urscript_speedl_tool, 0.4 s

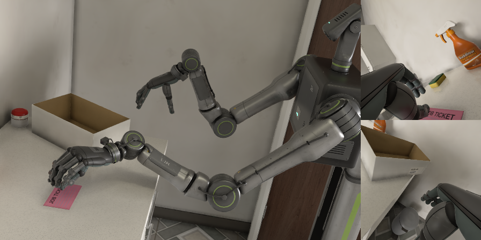R -5 692 1631, 0 100 0, -100 0 9, 114, tips 18 -13 147, 25 124 148, 5 125 149, -15 125 145, -33 123 122. L -257 730 1077, -54 72 -44, 56 69 46, 26, tips 18 -34 148, 25 -77 149, 5 -77 149, -15 -79 145, -33 -81 130. Camera 783, 6 41 91, 99 -14 0

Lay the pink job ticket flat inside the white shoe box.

speedl(in_tool([0.000, 0.000, 0.000, 0.00, 0.00, 0.00]), a=5) # right
rq_move(0) # right
set_thumb([0.000, 0.000, 0.000]) # right
set_index([0.000, 0.000, 0.000]) # right
set_middle([0.000, 0.000, 0.000]) # right
set_ring([0.000, 0.000, 0.000]) # right
set_little([0.000, 0.000, 0.000]) # right
speedl(in_tool([-0.004, 0.042, 0.033, 0.00, 0.00, 0.00]), a=5) # left
rq_move(197) # left
set_thumb([0.000, 0.000, 0.000]) # left
set_index([0.000, 0.000, 0.000]) # left
set_middle([0.000, 0.000, 0.000]) # left
set_ring([0.000, 0.000, 0.000]) # left
set_little([0.000, 0.000, 0.000]) # left
